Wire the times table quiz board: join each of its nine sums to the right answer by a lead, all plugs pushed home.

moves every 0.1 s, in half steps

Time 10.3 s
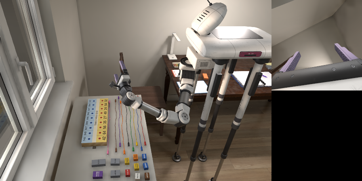C534 R478654540467466588525407473110e576717496

R514462530524520421500e541440470
R510472527524518419500e541440474
R508482526525516417500e544440477
R506490526527514418500e541436481
R505498526529512416500e547440484
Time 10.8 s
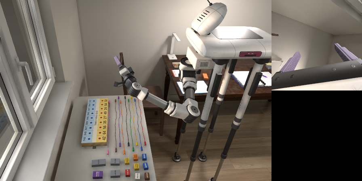C534 R480648547457472586453426452110e587701490

R502508521531510415500e546440488
R500516518534506413500e545440492
R497524514536504414500e546436494
R498532510538500414500e546438498
R497538505540496415500e545436502
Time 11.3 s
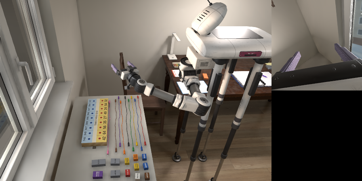C534 R480654551442483579420498441110e599685488

R494542501543492415500e544442504
R491544496547488418500e539440507
R488544489553484420500e531446509
R479542483561478421500e523454509
R462530477572468426500e509468506
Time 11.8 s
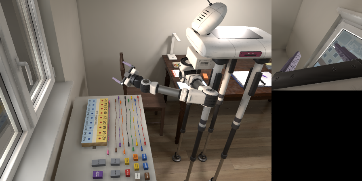C534 R476665548423495563456576452110e608671489

R444514473574462436500e487486501
R433498477566462453500
R430486482556466467500
R431484489549468474500e430548493
R435492498543472475500e421562495
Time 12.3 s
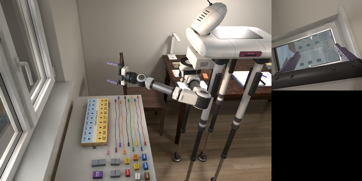C534 R459664543406498534497600496110e598674488

R443504508537478471500e420566499
R451518516534484469500e417568506
R461532526531490464500e422564511
R471544539528496459500e420562517
R483554547524500456500e421562523
